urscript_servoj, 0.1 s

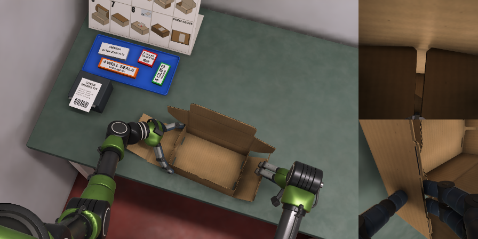R joints 4 -2 99 -2 -91 -79, 498 -172 979, 25 59 -77, 14 77 63, 14, tips 0 -21 147, 12 10 145, -12 11 146. L joints 11 10 51 78 -54 139, 517 108 884, -7 -82 -56, 100 -9 0, 126, tips 0 87 138, 12 -83 141, -12 -85 139. Torso joints 823. Base. Camera 140 -10 2218, 34 11 -94, 30 -95 0
servoj([0.0757, -0.0287, 1.7276, -0.0361, -1.5912, -1.3835]) # right
rq_move(226) # right
set_thumb([0.000, -0.021, 0.147]) # right
set_index([0.012, 0.010, 0.145]) # right
set_middle([-0.012, 0.011, 0.146]) # right
servoj([0.2006, 0.1823, 0.8986, 1.3563, -0.9444, 2.4245]) # left
rq_move(0) # left
set_thumb([0.000, 0.087, 0.138]) # left
set_index([0.012, -0.083, 0.141]) # left
set_middle([-0.012, -0.085, 0.139]) # left
set_torso([0.823])
set_base([0.000, 0.000, 0.0000])

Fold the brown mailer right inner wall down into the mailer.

servoj([-0.0265, -0.1009, 1.7815, 0.0487, -1.4976, -1.0157]) # right
rq_move(241) # right
set_thumb([0.000, -0.011, 0.144]) # right
set_index([0.012, 0.013, 0.145]) # right
set_middle([-0.012, 0.013, 0.146]) # right
servoj([0.1851, 0.1750, 0.9025, 1.3719, -0.9314, 2.4198]) # left
set_thumb([0.000, 0.053, 0.150]) # left
set_index([0.012, -0.060, 0.149]) # left
set_middle([-0.012, -0.072, 0.145]) # left
set_base([0.000, 0.000, -0.0001])
